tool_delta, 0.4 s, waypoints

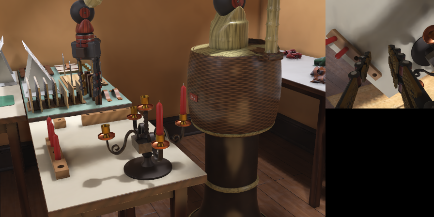R -277 371 1330, 1 100 0, 96 -1 -28, 37. Base. Camera 1378, -1 32 95, 100 3 0

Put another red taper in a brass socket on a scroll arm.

R502360558501500500500 B500500500
